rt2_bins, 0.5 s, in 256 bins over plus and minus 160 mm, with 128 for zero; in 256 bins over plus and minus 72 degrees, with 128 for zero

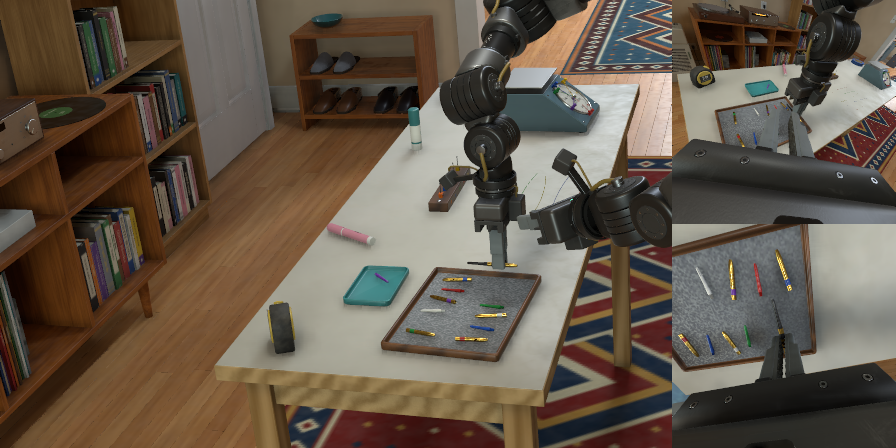R 459 -386 60, 2 1 -100, -73 -69 -2, 6. L 502 -221 202, 11 -94 -34, -99 -12 0, 14. Camera 1341 1045 878, -36 -85 -40, -89 43 -12

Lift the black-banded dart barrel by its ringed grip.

0 134 133 143 131 122 162 254 128 128 128 128 128 128 223
